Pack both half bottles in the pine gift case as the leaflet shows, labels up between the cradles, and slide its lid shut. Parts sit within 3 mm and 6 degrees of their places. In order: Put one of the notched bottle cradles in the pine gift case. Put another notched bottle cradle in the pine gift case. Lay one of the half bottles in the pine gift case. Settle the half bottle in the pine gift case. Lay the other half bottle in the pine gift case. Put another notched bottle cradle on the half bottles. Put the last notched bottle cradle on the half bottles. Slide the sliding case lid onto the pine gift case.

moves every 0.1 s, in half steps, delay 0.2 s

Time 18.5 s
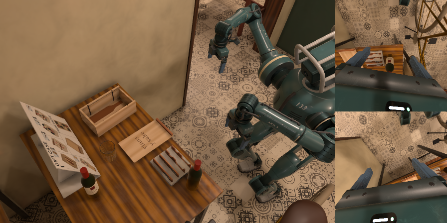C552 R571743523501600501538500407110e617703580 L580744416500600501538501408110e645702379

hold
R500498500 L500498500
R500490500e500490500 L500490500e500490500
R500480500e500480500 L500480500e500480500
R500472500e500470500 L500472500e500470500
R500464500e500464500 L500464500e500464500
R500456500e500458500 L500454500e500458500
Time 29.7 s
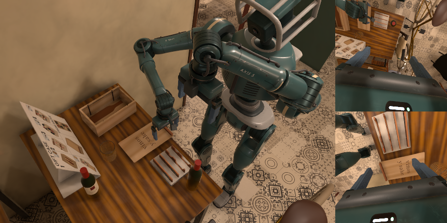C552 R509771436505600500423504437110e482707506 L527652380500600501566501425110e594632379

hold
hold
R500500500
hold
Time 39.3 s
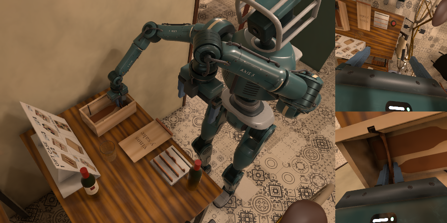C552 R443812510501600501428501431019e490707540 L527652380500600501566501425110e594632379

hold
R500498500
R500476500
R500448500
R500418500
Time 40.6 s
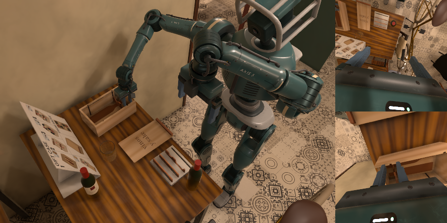C552 R460788491500600501427500432028e492696549 L527652380500600501566501425110e594632380

R583506407500502500500
R582506405500502500500
R583506407500504500500
R583506407
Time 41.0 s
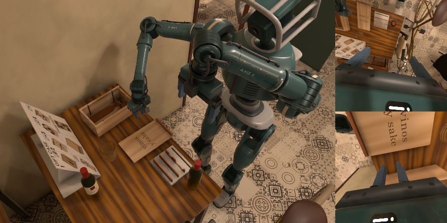C552 R478789470500600501426500433028e488700539 L527652380500600501566501425110e594632380

R583506407
R582506405499502498500
R582506405
R581508408500502500500e506528396
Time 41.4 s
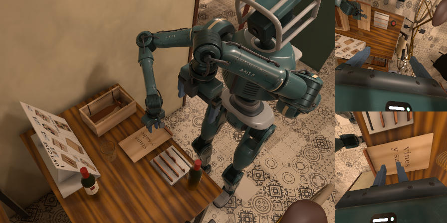C552 R496790450500600501425500434028e484708522 L527652380500600501566501425110e594632380

R581512411
R573518418498502501500
R562526431
R539534455
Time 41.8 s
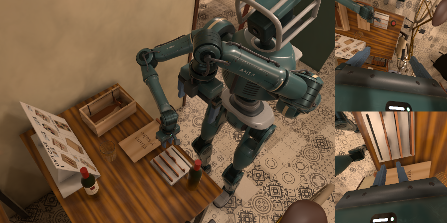C552 R514793430500600501424500435028e485715499 L527652380500600501566501425110e594632380

R517542481
R504530495
hold
R500500500
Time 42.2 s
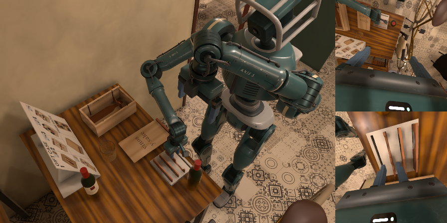C552 R521800422500600500424500435028e490721487 L527652380500600501566501425110e594632380

hold
R500504500
R500524500
R498548501
R498552501
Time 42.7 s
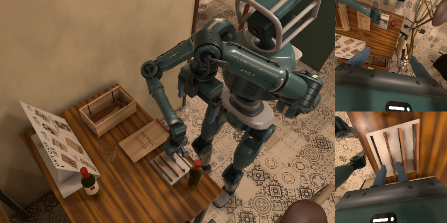C552 R521801422500600500424500435028e491722487 L527652380500600501566501425110e594632380

R500544500
R499524498
R500508500
R500500500
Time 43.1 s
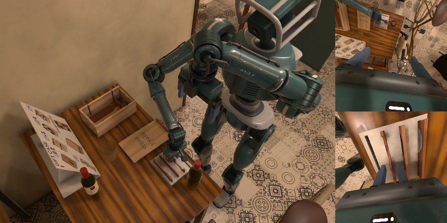C552 R521811422500600500424500435028e494726486 L527652380500600501566501425110e594632380

hold
R500500500500500500472
hold
hold
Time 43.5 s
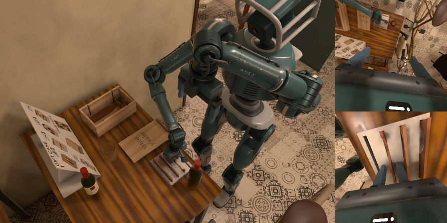C552 R521812422500600500424500435028e494727486 L527652380500600501566501425110e594632380

hold
hold
hold
R500496500
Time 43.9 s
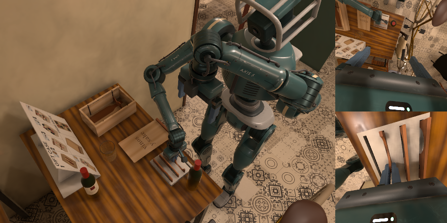C552 R521812422500600500424500435006e494727486 L527652380500600501566501425110e594632380

R500476500
R498452501500502500500
R487434514500514500500
R472424532500532500500
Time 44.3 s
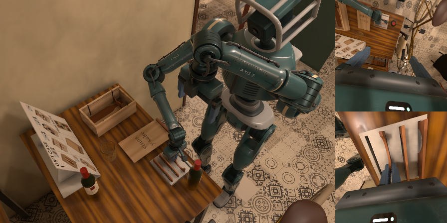C552 R521808422500600500424500435005e493726486 L527652380500600501566501425110e594632380

R453432552502552499500
R440448564501568497500
R437462568501576497500
R439470567500576500500
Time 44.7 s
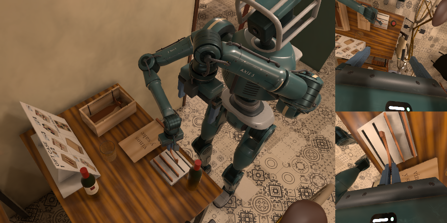C552 R513793430500600500408500460005e488719495 L527652380500600501566501425110e594632379

R441472566501576502500
R441472563500578500500
R441472563502578499500e501470571
R441474566502576499500e503464570
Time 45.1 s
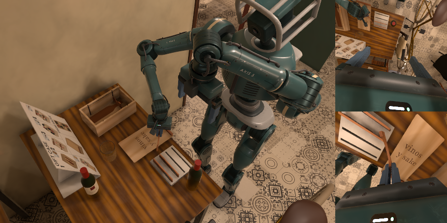C552 R500786445500600500401500517005e485714514 L527652380500600501566501425110e594632379

R438472565500570500500e508468567
R440472564500564500500
R449476556500552500500
R459482546500536500500
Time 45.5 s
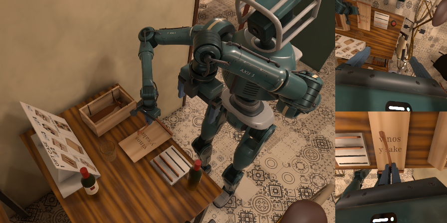C552 R487780459500600500425500566005e486708530 L527652380500600501566501425110e594632379

R476490527500520500500
R492496509
hold
hold
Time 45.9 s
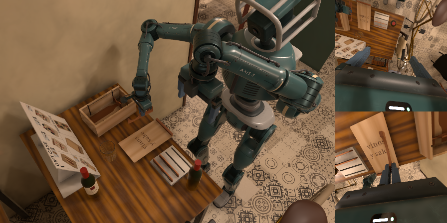C552 R480777467500600500443500582005e488703539 L527652380500600501566501425110e594632379

B500498503
B501493514
B503485530
B506477543
B507472552
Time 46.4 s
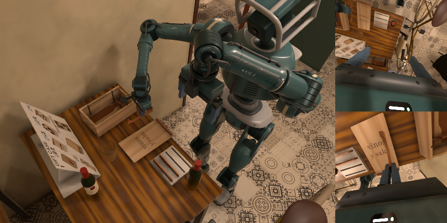C552 R479777465500600500442500581005e486703538 L527652379500600501567501426110e594632380

B507471554
B506474550
R500498500 B505479540
B503487526
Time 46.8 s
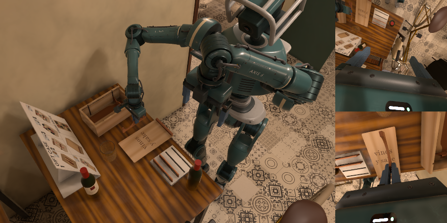C552 R471777454500600500430500572005e469703526 L532652376500600501577501436110e598632386

B501495511
hold
hold
hold
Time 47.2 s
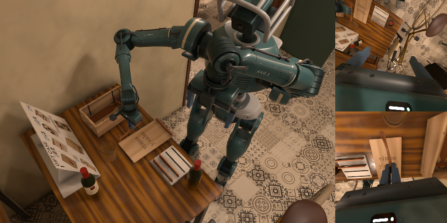C552 R468777446500600500424500565005e459703518 L535652374500600501582501443110e600632390

hold
hold
hold
R478504515500516500500
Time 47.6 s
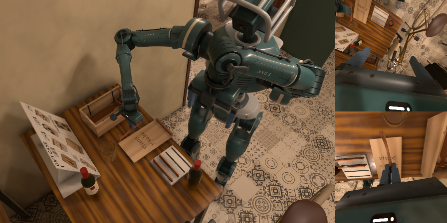C552 R468777446500600500425500566005e459703519 L535652374500600501582501443110e601632390

R453508531500534500500
R433512544500554500500
R423514550500568500500
R421516551500576500500
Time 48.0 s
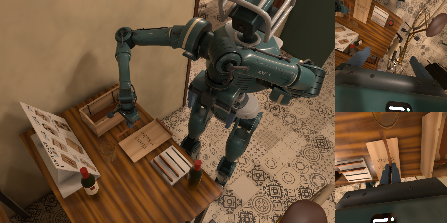C552 R464778449500600500433500574005e460702522 L535652374500600501582501443110e600632390

R425514549500580500500
R426514548500582500500
R426512548498580501500
R426514548500580500500
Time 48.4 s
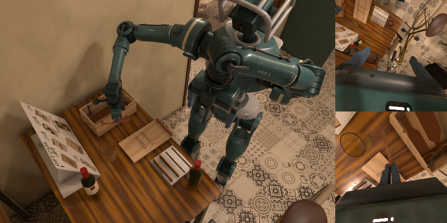C552 R447781460500600500483500598005e461700529 L535652374500600501582501443110e600632390

R426514548500578500500
R430514546500570500500
R432512543500560500500
R444510536500544500500
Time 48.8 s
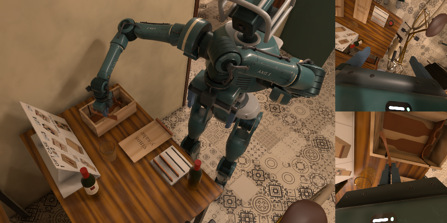C552 R431784471500600500542500591005e462699532 L535652374500600501582501443110e600632390

R458508528500530500500
R477504515501516502500
hold
hold
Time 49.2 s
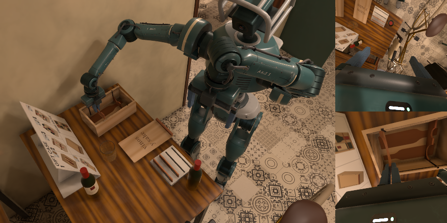C552 R419786479500600500571500570005e462700531 L535652374500600501582501443110e600632390

hold
hold
R499504498
R498508497
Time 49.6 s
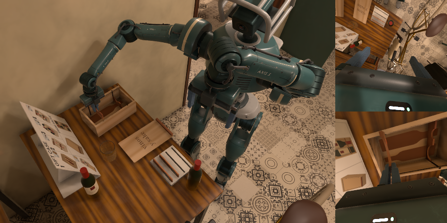C552 R418786479500600501572500569005e462700531 L535652374500600501582501443110e600632390

R500512496
R498512497
R499510498
R500510500
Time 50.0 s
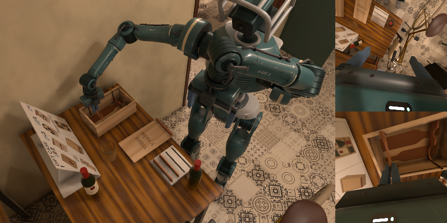C552 R418788479500600500572500569005e462701530 L535652374500600501582501443110e600632390

R500510500
R500510500
R500510500
R500508500
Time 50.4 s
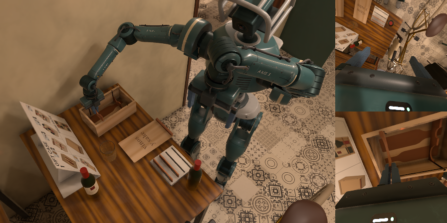C552 R417790479500600500572500569005e462702529 L535652374500600501582501443110e600632390

hold
hold
hold
R500520500
R500542500e495514480
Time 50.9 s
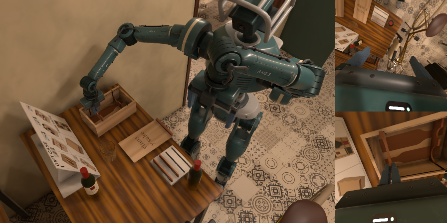C552 R417792479500600501572500569005e462703529 L535652374500600501582501443110e600632390

R500556500
R500556500
R500556500
R498552501
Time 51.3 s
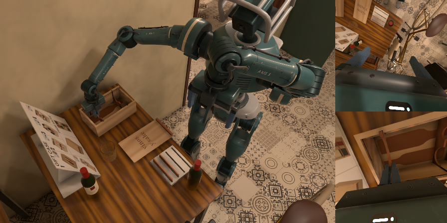C552 R417799479500600501572500569005e461705525 L535652374500600501582501443110e600632390

R500542500
R501530502
R500516500
hold
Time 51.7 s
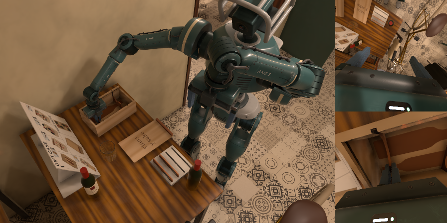C552 R417810479500600500572500569005e462712520 L535652374500600501582501443110e600632390

R500502500
hold
R500502500502500499537
hold
hold
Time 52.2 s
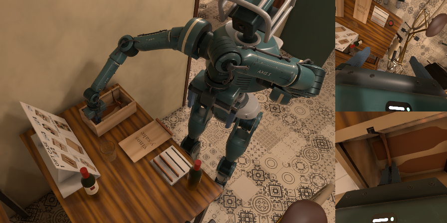C552 R417812479500600500572500569005e462713520 L535652374500600501582501443110e600632390

hold
hold
hold
hold
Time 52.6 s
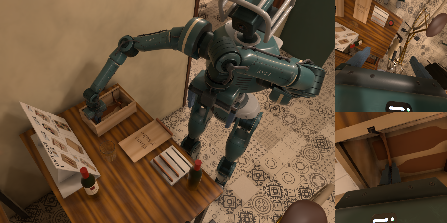C552 R417812479500600501572499569009e462713519 L535652374500600501582501443110e600632390

hold
hold
hold
R500496500
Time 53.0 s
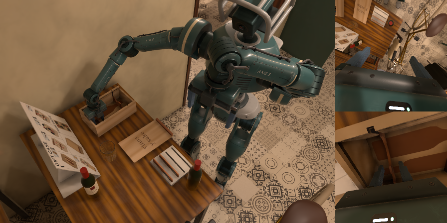C552 R417812479500600501572499569042e462713519 L535652374500600501582501443110e600632390

R500472500
R500442500
R498412501
R505394497500498500500
